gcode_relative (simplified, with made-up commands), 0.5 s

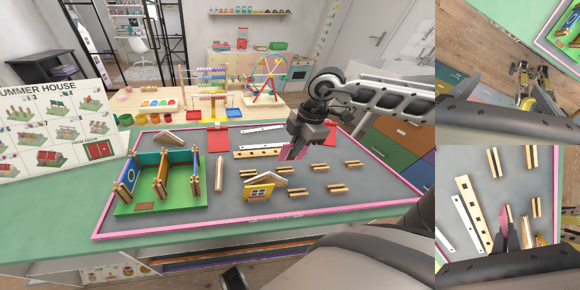R 315 -395 113, 0 0 -100, -95 32 0, 5. L 242 322 318, 0 0 -100, 0 -100 0, 110. Base. Head -25 42. Camera 116 -36 438, 67 -31 -67, -42 -91 0

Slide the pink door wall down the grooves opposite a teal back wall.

T1 G91 G1 X17.2 Y87.5 Z21.3 A0.0 B0.0 C0.0 S0.0
